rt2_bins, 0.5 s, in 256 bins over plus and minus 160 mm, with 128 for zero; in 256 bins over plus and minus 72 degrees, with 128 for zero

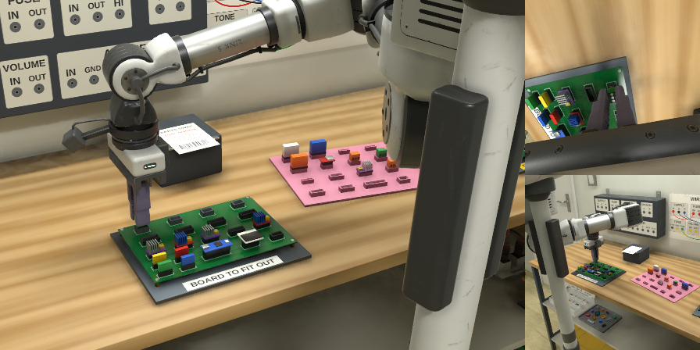R 682 76 47, 0 0 -100, 97 -24 0, 11. Base. Camera -144 604 628, 64 -61 -47, -68 -73 2

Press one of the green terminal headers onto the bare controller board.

0 128 128 111 127 128 128 255 128 128 128
